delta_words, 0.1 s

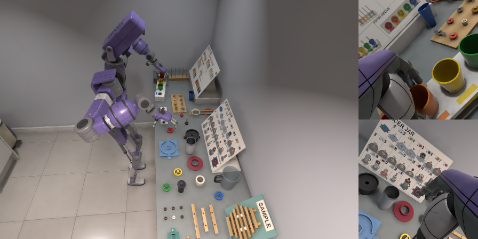R -46 877 796, 0 100 0, 100 0 9, 96, tips 15 -12 123, 21 106 124, 4 106 125, -13 107 122. L -111 1125 1603, 0 100 0, -97 0 25, 60, tips 15 -10 125, 23 -84 126, 6 -84 126, -10 -40 66. Base. Camera 2070, 3 72 69, 100 -4 0

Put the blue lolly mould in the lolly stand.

R right 0 L right 4 up 28 near 4 cw 2 open 1t500500500i500500500m500500500r500500500 B500500500
